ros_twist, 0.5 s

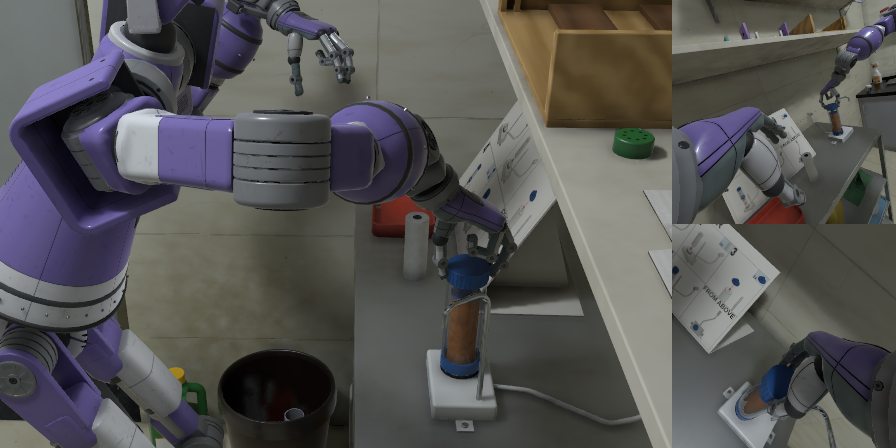R 508 -138 202, 0 -1 -100, 98 22 -1, 51, tips 16 14 124, 24 79 125, 6 80 125, -10 40 59. L 305 321 295, 19 -46 -87, -80 44 -41, 81, tips 15 1 124, 24 -95 126, 6 -95 125, -10 -41 66. Base. Camera 314 -1234 890, 1 87 -49, 100 -1 0

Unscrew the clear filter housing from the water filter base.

right_twist: {linear: {x: 0.000, y: 0.000, z: 0.000}, angular: {x: 0.00, y: 0.00, z: 1.34}}
right_gripper: {position: 0.036}
right_thumb: {thumb_x: -0.001, thumb_y: -0.009, thumb_z: 0.002}
right_index: {index_x: 0.000, index_y: 0.003, index_z: 0.000}
right_middle: {middle_x: 0.000, middle_y: 0.002, middle_z: 0.000}
right_ring: {ring_x: 0.000, ring_y: 0.002, ring_z: -0.005}
left_twist: {linear: {x: 0.000, y: 0.000, z: 0.000}, angular: {x: 0.00, y: 0.00, z: 0.00}}
left_gripper: {position: 0.081}
left_thumb: {thumb_x: 0.000, thumb_y: 0.000, thumb_z: 0.000}
left_index: {index_x: 0.000, index_y: 0.000, index_z: 0.000}
left_middle: {middle_x: 0.000, middle_y: 0.000, middle_z: 0.000}
left_ring: {ring_x: 0.000, ring_y: 0.000, ring_z: 0.000}
cmd_vel: {linear: {x: 0.000, y: 0.000}, angular: {z: 0.000}}
